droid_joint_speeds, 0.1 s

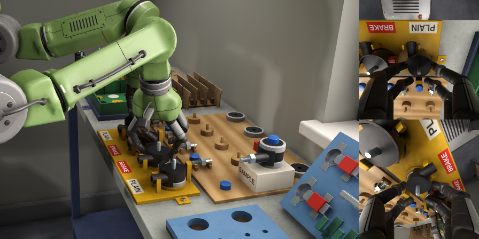R joints -21 -36 42 102 155 112 22, 364 -35 38, 18 28 -94, -82 57 1, 47, tips 18 -32 147, 18 32 146, -18 20 144, -18 -20 144. L joints -16 -33 48 94 131 131 56, 376 119 32, 7 0 -100, 3 100 0, 42, tips 18 29 146, 18 -29 146, -18 -19 144, -18 19 144. Torso joints 718. Base. Camera 60 -878 442, 35 86 -36, 93 -36 5

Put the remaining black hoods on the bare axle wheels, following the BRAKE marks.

[0.02, 0.00, -0.01, -0.01, 0.02, -0.02, -0.01, 0.74, 0.000, -0.022, 0.012, 0.000, 0.016, 0.010, 0.000, 0.000, 0.000, 0.000, 0.000, 0.000, 0.00, 0.00, 0.01, -0.01, 0.00, 0.00, 0.00, 0.78, 0.000, 0.017, 0.008, 0.000, -0.019, 0.008, 0.000, 0.000, 0.000, 0.000, 0.000, 0.000, -0.001, 0.000, 0.000, 0.00]
